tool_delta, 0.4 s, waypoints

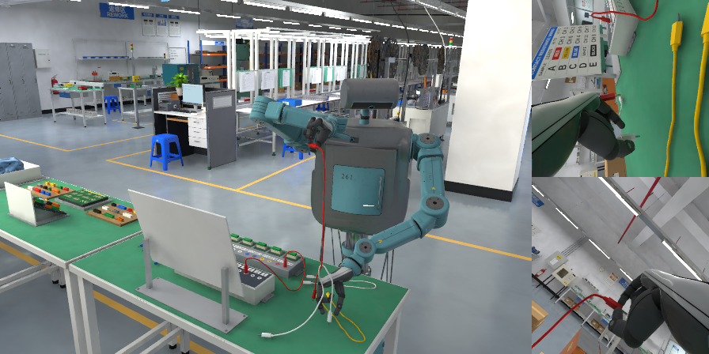R 125 262 1198, -46 58 -68, -32 -82 -48, 0, tips 18 35 106, 19 56 108, 6 45 62. L 202 768 1136, -9 76 -65, 100 8 -5, 14, tips 15 -26 125, 15 -68 126, 6 -44 74. Base. Camera 832, 0 28 96, 100 -1 0

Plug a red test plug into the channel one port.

R500500500500500500499t502516491i504482486m500500500 L500500500500500500499t500500500i500500500m500500500
